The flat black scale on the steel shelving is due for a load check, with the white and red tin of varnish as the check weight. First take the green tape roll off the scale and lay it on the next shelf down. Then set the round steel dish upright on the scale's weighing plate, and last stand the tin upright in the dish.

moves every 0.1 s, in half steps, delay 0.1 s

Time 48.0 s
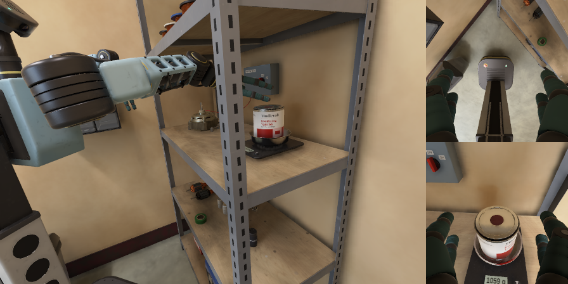C518 R532513417579539547551500414112t518434631i519566631m481566632r481435631e448499327 L387521484500600500595500468112t519566631i519434631m481434631r481566631e312478486

done
